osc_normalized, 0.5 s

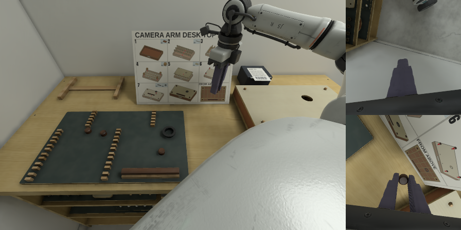R 379 -506 110, 1 1 -100, 10 -99 -1, 21. L 335 368 160, 0 0 -100, -95 31 0, 0. Base. Head -42 46. Camera 130 -54 466, 52 -46 -72, -67 -74 0

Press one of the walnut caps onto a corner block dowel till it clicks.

[-0.398, -0.762, 0.002, -0.007, 0.002, -0.396, 1.00, 0.000, 0.000, 0.000, 0.000, 0.000, 0.000, 1.00, 0.000, 0.000, 0.000, 0.000, 0.000]
